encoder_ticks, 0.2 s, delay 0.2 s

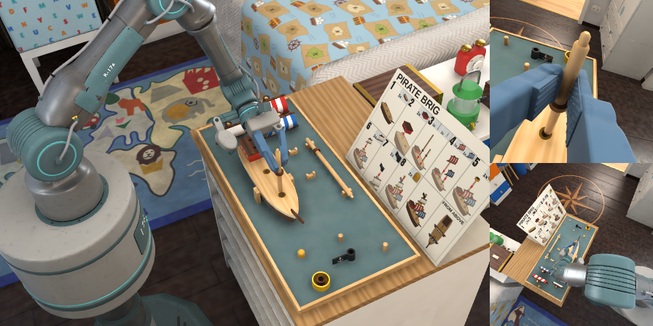R joints -31 53 109 -69 75 -18, 523 38 183, 25 -90 -36, -96 -28 1, 10. Torso joints 279. Base. Camera 425 -875 1152, 2 70 -72, 99 -13 -10
1692,2650,3292,1263,2897,1841,10,279,0,0,2048

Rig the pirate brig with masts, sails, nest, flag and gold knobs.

1691,2684,3275,1257,2900,1857,0,279,0,0,2048
